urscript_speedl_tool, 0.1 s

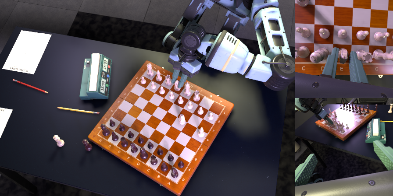R -227 968 1119, 28 39 -88, -95 -1 -31, 110. L 15 1164 692, -28 91 -30, -72 1 69, 22. Base. Camera 1232, -7 88 47, 100 8 0

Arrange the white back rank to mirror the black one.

speedl(in_tool([0.000, 0.000, 0.000, 0.00, 0.00, 0.00]), a=5) # right
rq_move(0) # right
speedl(in_tool([0.038, -0.002, -0.075, 0.00, 0.00, 0.00]), a=5) # left
rq_move(205) # left
set_base([0.000, 0.000, 0.00])
